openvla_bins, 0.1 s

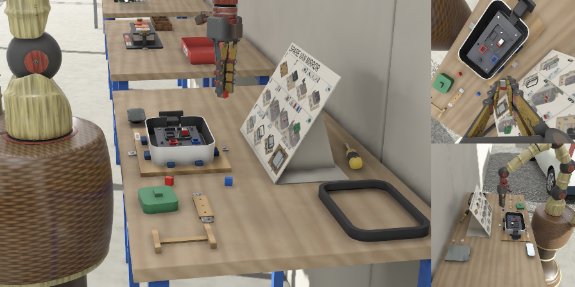R 18 -151 1820, -3 97 26, 59 -19 78, 15. Base. Camera 658, 1 -94 -33

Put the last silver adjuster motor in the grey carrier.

113 134 136 129 149 135 14 128 128 128
